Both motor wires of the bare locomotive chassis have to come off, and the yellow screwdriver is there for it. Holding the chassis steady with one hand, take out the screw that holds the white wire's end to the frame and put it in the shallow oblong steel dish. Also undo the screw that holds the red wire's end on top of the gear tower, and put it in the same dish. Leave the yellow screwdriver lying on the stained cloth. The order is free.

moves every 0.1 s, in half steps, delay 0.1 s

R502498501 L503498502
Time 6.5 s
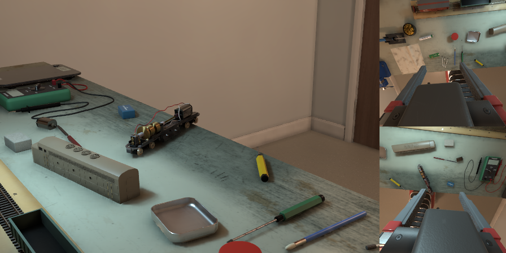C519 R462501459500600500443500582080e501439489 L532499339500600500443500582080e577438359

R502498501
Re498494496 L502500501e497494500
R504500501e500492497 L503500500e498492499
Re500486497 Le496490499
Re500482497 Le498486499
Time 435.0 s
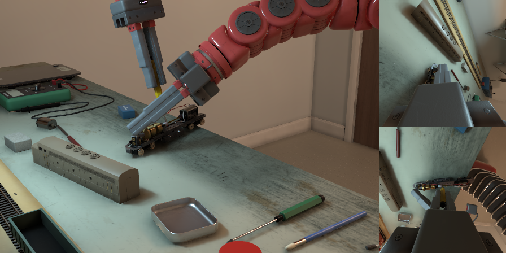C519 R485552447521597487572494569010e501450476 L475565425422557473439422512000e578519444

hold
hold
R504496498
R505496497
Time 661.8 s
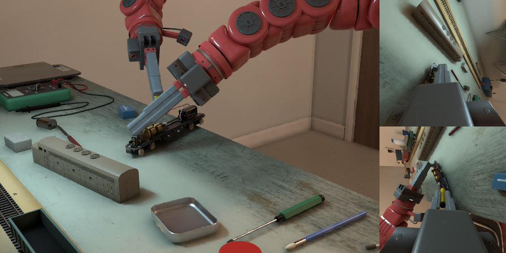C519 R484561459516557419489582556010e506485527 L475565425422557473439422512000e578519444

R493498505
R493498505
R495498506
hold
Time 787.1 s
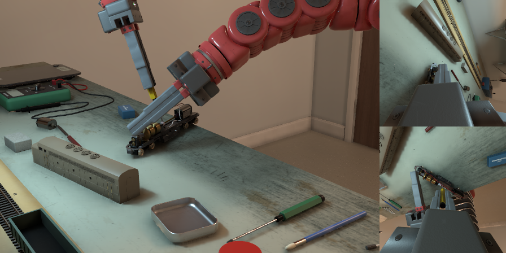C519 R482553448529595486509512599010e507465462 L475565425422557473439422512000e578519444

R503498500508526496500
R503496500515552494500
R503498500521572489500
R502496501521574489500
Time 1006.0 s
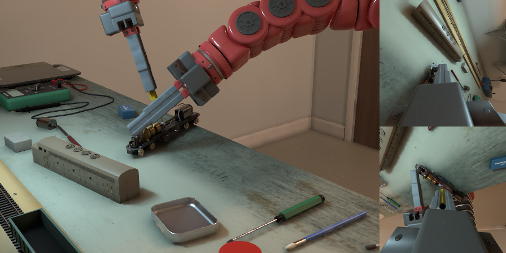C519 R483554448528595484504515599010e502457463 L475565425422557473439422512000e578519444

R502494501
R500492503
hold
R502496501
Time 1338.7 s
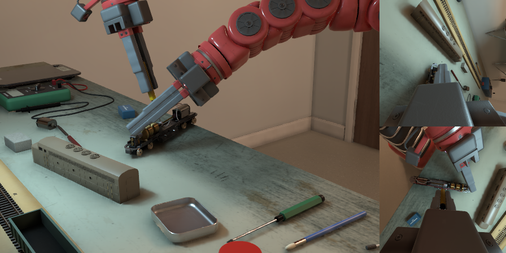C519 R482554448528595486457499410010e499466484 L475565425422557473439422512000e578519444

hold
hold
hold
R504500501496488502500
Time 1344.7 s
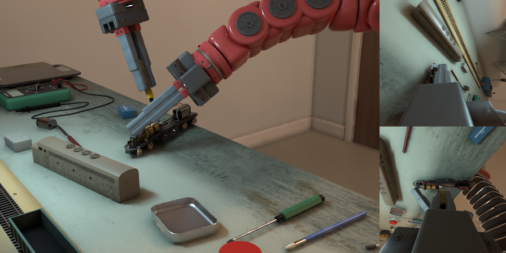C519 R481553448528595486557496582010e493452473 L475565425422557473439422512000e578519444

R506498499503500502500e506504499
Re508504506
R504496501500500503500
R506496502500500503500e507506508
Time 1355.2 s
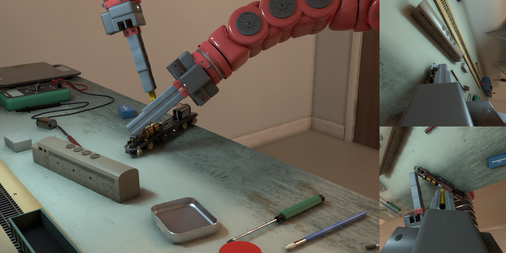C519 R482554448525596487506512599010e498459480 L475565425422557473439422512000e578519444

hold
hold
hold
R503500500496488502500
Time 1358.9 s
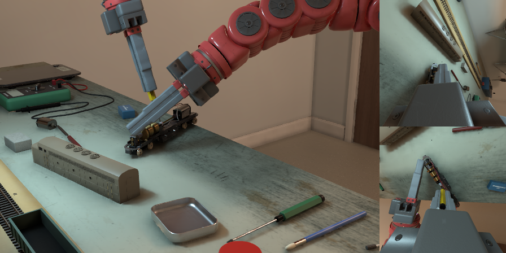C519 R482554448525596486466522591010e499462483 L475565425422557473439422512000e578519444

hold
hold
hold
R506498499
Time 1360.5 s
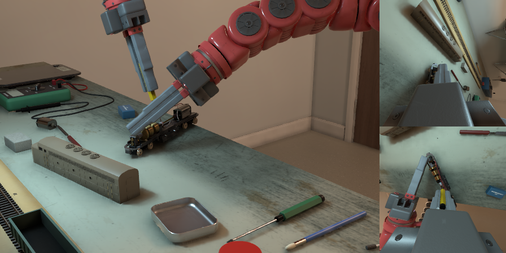C519 R482554448526596486455525586010e499463483 L475565425422557473439422512000e578519444

R503500500499498502500
R504498498498488503500
R503500500495478503500
R503500500495478503500
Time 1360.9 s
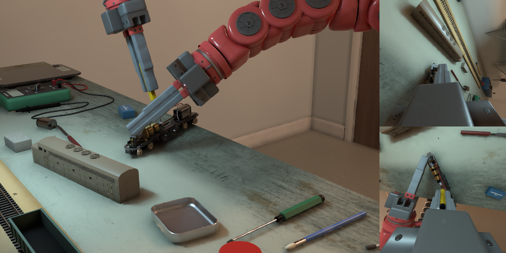C519 R483554448525596486452525584010e500463483 L475565425422557473439422512000e578519444

R503500500
hold
hold
hold
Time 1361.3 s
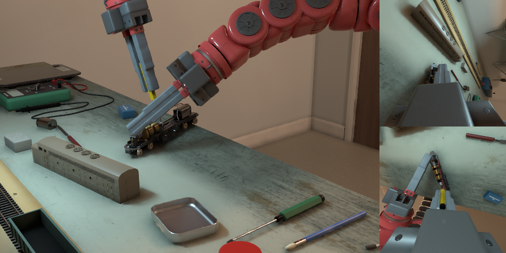C519 R483554448525596486445526579010e500464484 L475565425422557473439422512000e578519444

R503500500496486502500
R503500500493476502500
R503500500493476502500
hold
hold
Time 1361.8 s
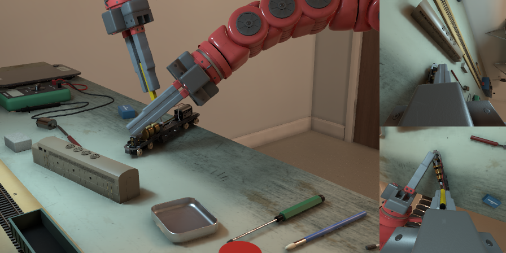C519 R483554448526595486437528572010e500465484 L475565425422557473439422512000e578519444

hold
hold
hold
hold
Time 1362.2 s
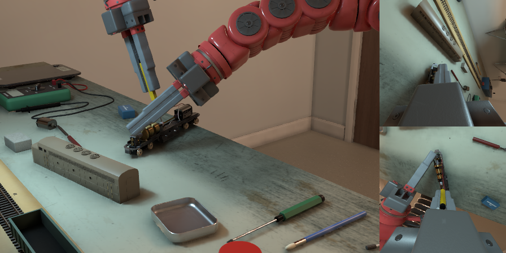C519 R483554448526595486436528571010e500465484 L475565425422557473439422512000e578519444

hold
hold
R501500498498488503500
R503500500493476505500
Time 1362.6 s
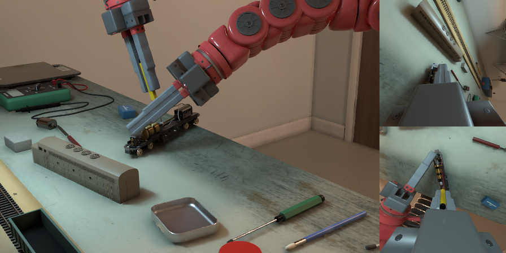C519 R483554448526595486436528571010e500465484 L475565425422557473439422512000e578519444

R503500500493478505500
R503500500496486505500
hold
hold
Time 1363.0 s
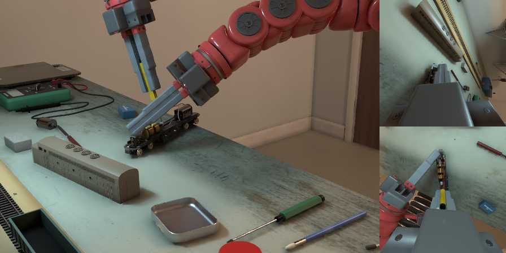C519 R483554448526596486428529563010e500465484 L475565425422557473439422512000e578519444

R500500500500500500500
hold
hold
hold
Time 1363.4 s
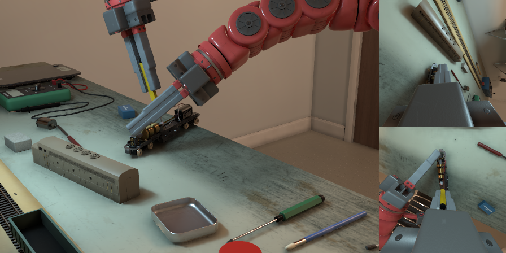C519 R483554448526596486427529562010e500466484 L475565425422557473439422512000e578519444

R503500500498488503500
R503500500493476505500
R503500500495476503500
R503500500496486502500
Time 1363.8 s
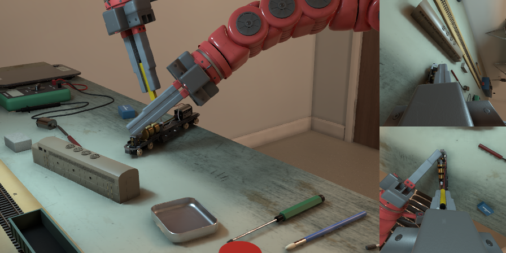C519 R483554447526596486424529558010e500466484 L475565425422557473439422512000e578519444

hold
hold
hold
hold
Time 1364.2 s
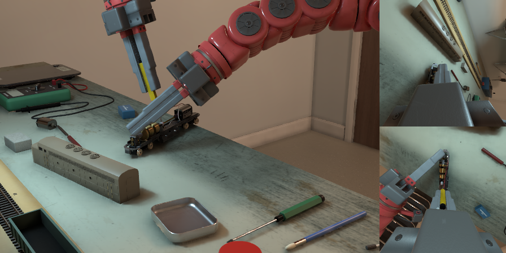C519 R483554447526596486420529552010e501466484 L475565425422557473439422512000e578519444

R503500500499498502500
R503500500496488502500
R503500500493478502500
R503500500495478503500
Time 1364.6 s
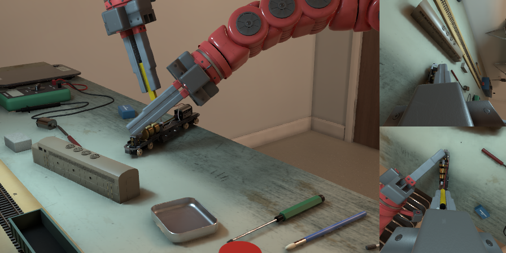C519 R483554447526596486419529551010e501466484 L475565425422557473439422512000e578519444

hold
hold
hold
hold
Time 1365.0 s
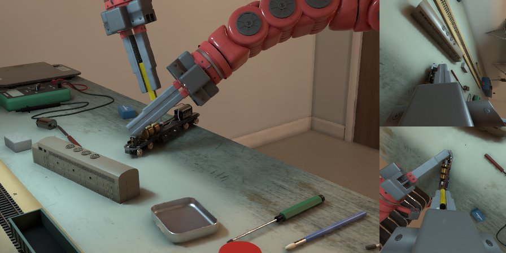C519 R483554447526596486414529542010e501466484 L475565425422557473439422512000e578519444

hold
R504500501496488502500
R504500501492476504500
R503500500493476502500
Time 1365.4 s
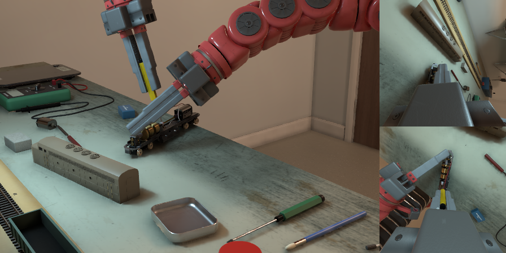C519 R483554447526596486413529541010e501467484 L475565425422557473439422512000e578519444

hold
hold
hold
hold
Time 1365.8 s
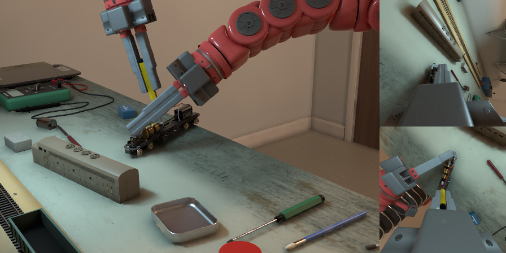C519 R483554447526595486409530530010e501467484 L475565425422557473439422512000e578519444

R503500500496488502500
R504500501493476505500
R503500500495478503500
R503500500496486502500
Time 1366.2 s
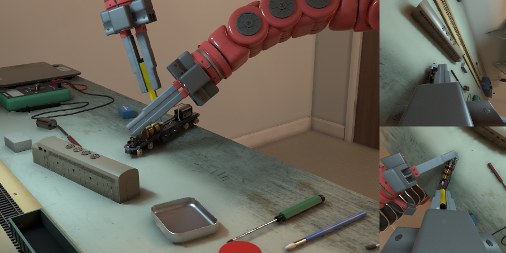C519 R483554447526595485407529523010e501467485 L475565425422557473439422512000e578519444

hold
hold
hold
R503500500496486502500
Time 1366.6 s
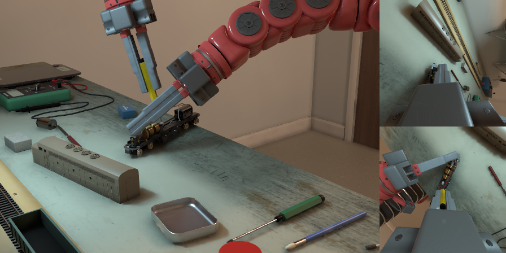C519 R483554447526595485406529519010e501467485 L475565425422557473439422512000e578519444

R503500500495476503500
R503500500495476503500
hold
hold
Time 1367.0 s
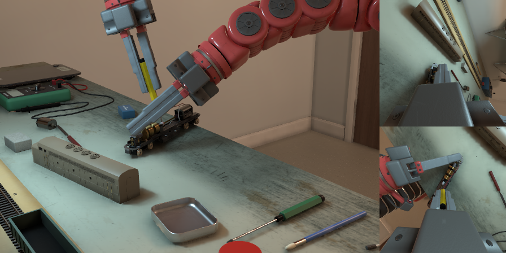C519 R483554447526595485404527508010e501468485 L475565425422557473439422512000e578519444

R503500500
hold
hold
R504500501496488502500
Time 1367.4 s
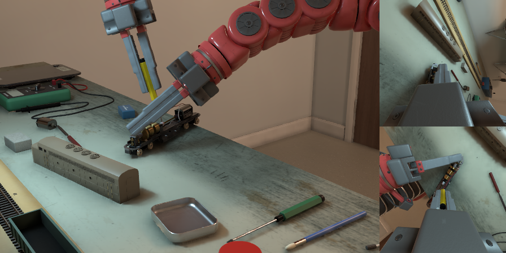C519 R483554447526595485404527507010e501468485 L475565425422557473439422512000e578519444

R503500500493476502500
R503500500495478503500
hold
R502500501499494502500
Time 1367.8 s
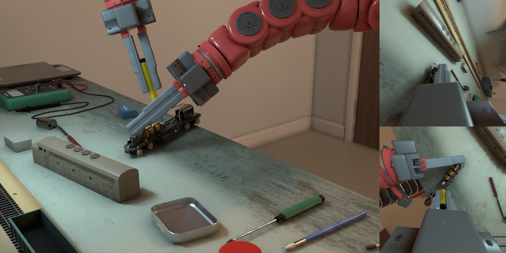C519 R483554447526595485404526496010e501468485 L475565425422557473439422512000e578519444

R502500501
hold
hold
R501500498499488502500
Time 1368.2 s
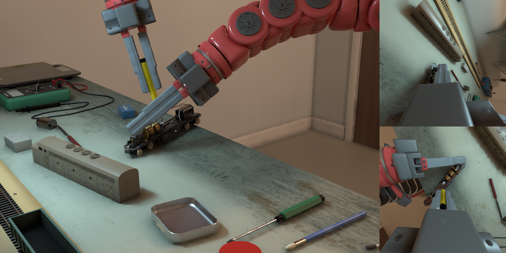C519 R483554447526595485404526494010e502468485 L475565425422557473439422512000e578519444

R503500500495476503500
R503500500495476503500
hold
hold
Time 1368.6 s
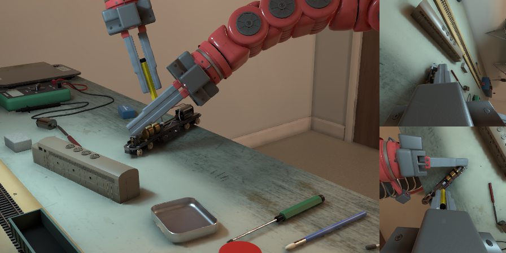C519 R483554447526595486404524484010e502468485 L475565425422557473439422512000e578519444

hold
hold
R502500501496486502500
R502500501493476502500
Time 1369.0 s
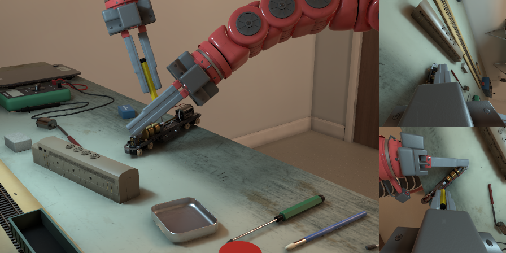C519 R483554447526595485405524482010e502468485 L475565425422557473439422512000e578519444

R503500500495476503500
hold
hold
R503500500499498502500
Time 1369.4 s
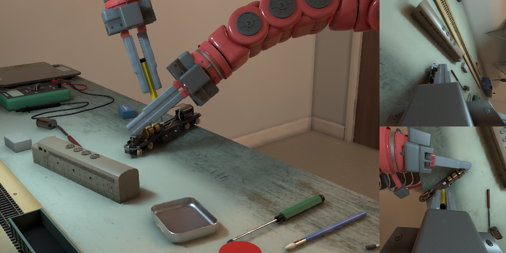C519 R483554447527595486407522471010e501469484 L475565425422557473439422512000e578519444

hold
hold
R503500500500500500500
R503500500499492502500
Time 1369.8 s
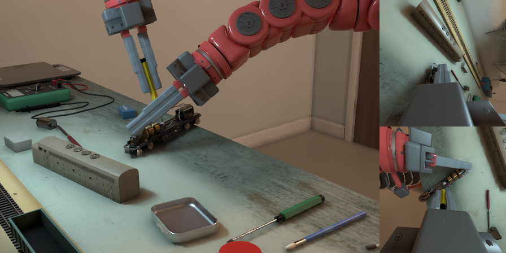C519 R483554447527595485407521470010e502469485 L475565425422557473439422512000e578519444

R503500500495480503500
R501500498493474502500
hold
hold
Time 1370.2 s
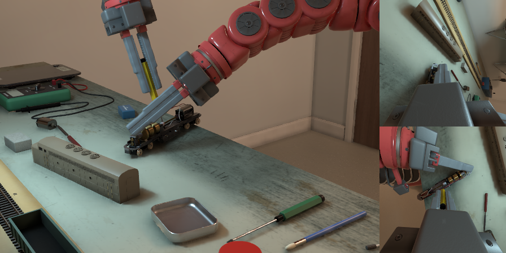C519 R483554447527595486410520460010e502469484 L475565425422557473439422512000e578519444

R503500500499496502500
hold
hold
R504500501496486502500
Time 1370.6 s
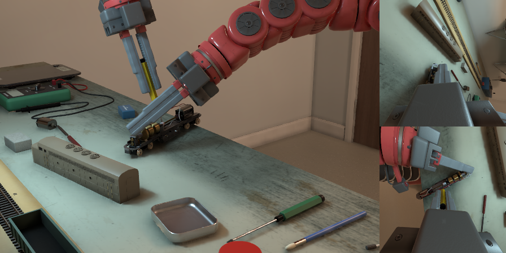C519 R483554447527595486411519458010e501469484 L475565425422557473439422512000e578519444

R504500501493476505500
R506500499493476505500
hold
hold
